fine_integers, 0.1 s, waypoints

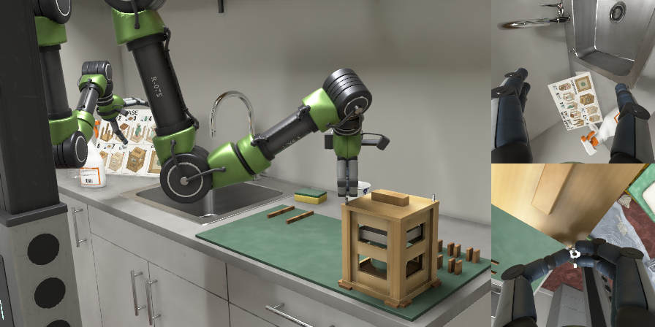R 415 -444 217, 1 1 -100, -79 -62 -2, 5, tips 0 -12 129, 12 11 130, -12 10 130. L 461 480 292, 82 16 -54, -57 18 -80, 126, tips 0 75 145, 12 -74 147, -12 -74 147. Base. Camera -474 -1132 559, 64 73 -23, 74 -67 -5
41539,-44404,21716,-28099,13656,-100,547,0,-1218,12895,1151,1055,13031,-1151,1023,13019,46087,47966,29179,-14870,16406,-6201,12610,0,7517,14544,1152,-7404,14656,-1151,-7404,14656,0,0,0

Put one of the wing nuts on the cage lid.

41517,-44349,21149,-28201,13640,-36,0,0,-875,12734,1152,783,12902,-1151,757,12896,46085,47943,29184,-14875,16406,-6206,12610,0,7519,14542,1151,-7410,14652,-1151,-7410,14652,30,35,3
